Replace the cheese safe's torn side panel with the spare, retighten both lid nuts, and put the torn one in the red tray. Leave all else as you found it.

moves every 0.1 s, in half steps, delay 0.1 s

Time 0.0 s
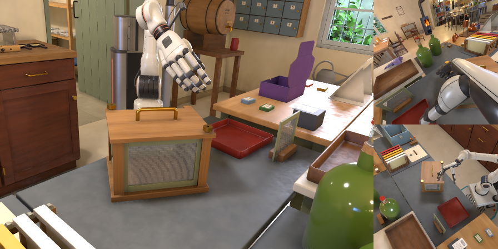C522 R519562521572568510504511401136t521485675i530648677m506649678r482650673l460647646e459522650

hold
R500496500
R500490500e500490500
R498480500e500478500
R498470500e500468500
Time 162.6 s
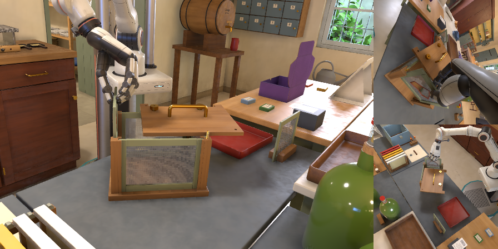C522 R453569467501592461594512531002t521554676i529579678m505576678r482571672l461575655e430483578

R500408500
R500414502
R500436502
R500462502
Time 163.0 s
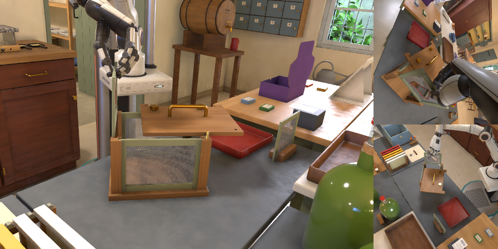C522 R453549467501592461594512531002t521555676i529579678m505576678r482571672l461575655e430481580

R500482502
hold
hold
hold
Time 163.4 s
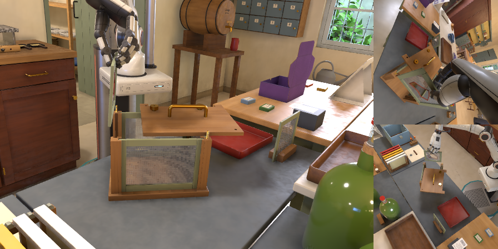C522 R453544467501592461594512531002t521555676i529579678m505576678r482571672l461575655e430482579

R502498502
hold
R502498502
R502498504t501526490m501490495
hold
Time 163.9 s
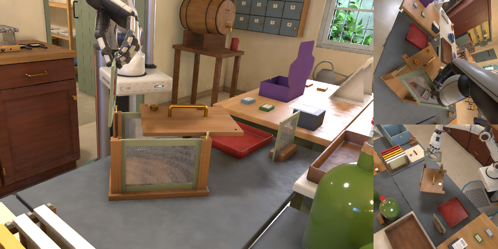C522 R454544467501592461594512531002t521555676i529579678m505576678r482571672l461575655e430482579

hold
R500498502
hold
R498498502498502504500
R494500504498506506500
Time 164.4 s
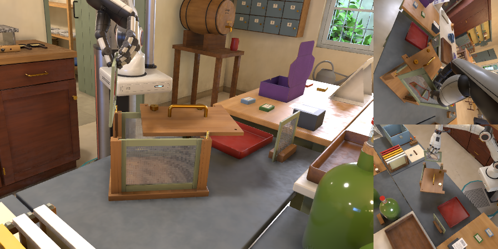C522 R454544467501592461594512530002t521554676i529579678m506576678r482571672l461575655e430481580

R488504503497514512500
R482508503495520518500
R480514505491526521500
R476520504489530523500
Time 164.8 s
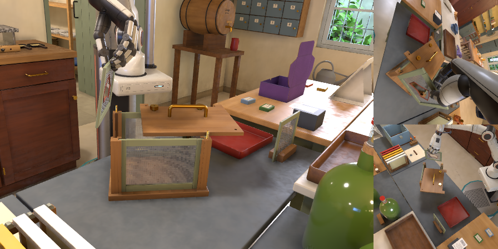C522 R450546467487590459596523518002t521554676i529579678m506576678r482571672l461575655e431478584

R474524504487532523500
R472530504483534523500
R472534504479534521500
R470536504475534516500
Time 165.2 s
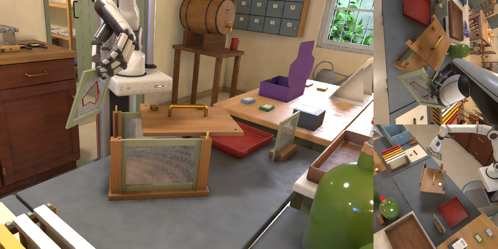C522 R443552467461581457592539491002t521554676i529579678m506576678r482571672l461575655e435472593

R466538506471532512500
R464540506469530508500
R462542506466528502500
R462544506464524496500
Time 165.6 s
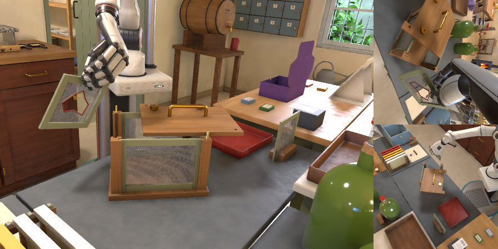C522 R434561466445569453583540461002t521554676i529579678m506576678r482571672l461575655e436468602

R460544505464520492500
R458542505467518490500
R464528504475512490500t500526490
R480518505483506491500
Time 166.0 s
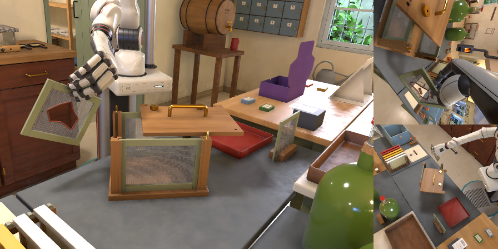C522 R426570466442561446578522441002t521554676i529579678m506576678r482571672l461575655e435466605

R488514503489502489500
R486514503491500489500
R486512503491500489500
R486512503491502489500
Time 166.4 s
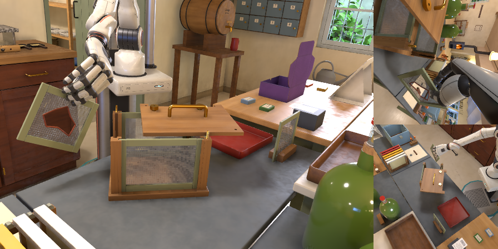C522 R423573466446560441578510438002t521554676i529579678m506576678r482571672l461575655e433467605

R480518503487504485500
R466528502479504477500
R456540503476504466500
R456542503476500460500
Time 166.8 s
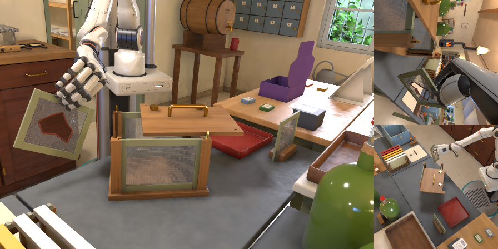C522 R418578466454561435577491437002t521554676i529579678m506576678r482571672l461575655e430468602

R458542503479496459500
R458542503481494457500
R458542501483492457500
R460542501485488457500
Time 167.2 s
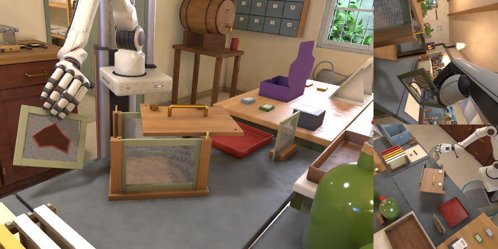C522 R411588466477562425570457443002t521554676i529579678m506576678r482571672l461575655e420475591

R462540502487484459500
R464540502486480461500
R466542500484476463500
R468544500484472467500
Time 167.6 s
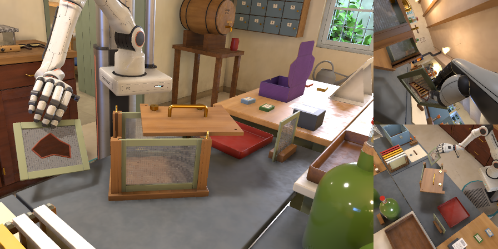C522 R405596466507558419560433457002t521554676i529579678m506576678r482571672l461575655e404489579

R472544500484472473500
R476542500485474479500
R482538501489478485500
R490528501493486492500
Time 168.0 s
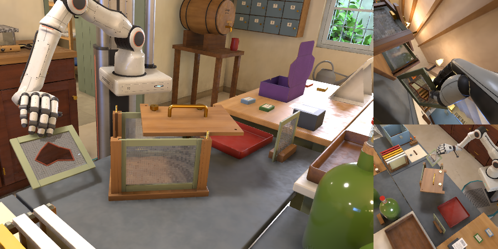C522 R401605466534546418553419476002t521554676i529579678m506576678r482571672l461575655e389511570

R496516500496494496500
R498506500
hold
hold
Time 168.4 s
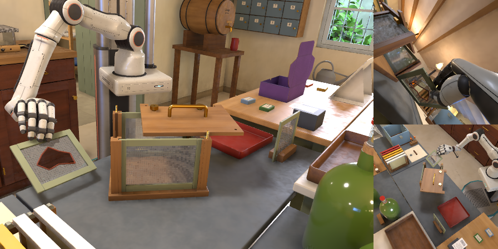C522 R400608466540544419552417480002t521554676i529579678m506576678r482571672l461575655e385521568

hold
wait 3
R500496500
hold
Rt500525490m501490494
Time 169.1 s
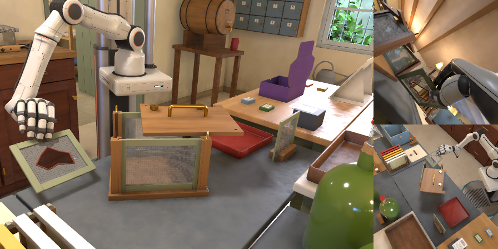C522 R400608466539544419552417480002t521554676i529579678m506576678r482571672l461575655e385521568

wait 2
R502506502
R502516502498500498500
R502528502496502498500
R502536502496502498500t499521492i500484494m500491496
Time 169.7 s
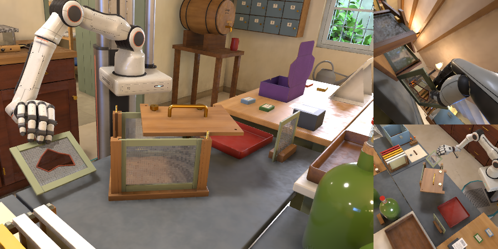C522 R400611466539543419551416481002t521554676i529579678m506576677r482571672l461575655e385522568

R504536504t500509497i500493498m500496498r500499500
R502530504t500499500i500501500m500501500r500501500
R502522504t500499500r500501500l500501500
R502514504t500499500i499502500m500502500r500502500l500503500
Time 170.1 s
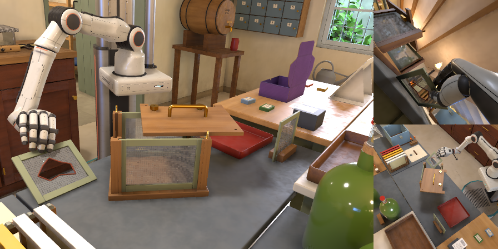C522 R400618466539541418550415481005t521552676i529580678m505577678r482572672l461575655e384530566

R500512504t500499500i500502500m500502500r500503500l500504500
R500512506i500501500r500502500l500502500
R500514506t500493500i500506500m500509500r500509500l500509500
R500516504t500488500i500509500m500512500r501510499l500514500
